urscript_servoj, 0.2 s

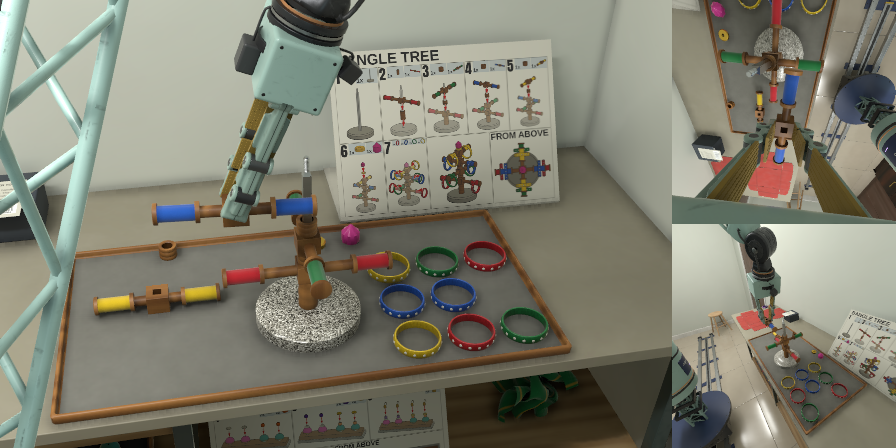R joints 31 30 108 25 53 44, 661 -243 1076, 5 37 -93, -100 4 -4, 33. Torso joints 144. Camera -222 -197 1642, 80 -16 -57, -19 -98 1
servoj([0.5390, 0.5300, 1.8805, 0.4392, 0.9322, 0.7618])
rq_move(207)
set_torso([0.144])

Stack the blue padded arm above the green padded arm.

servoj([0.5648, 0.5262, 1.7737, 0.3688, 1.0507, 0.7939])
rq_move(221)
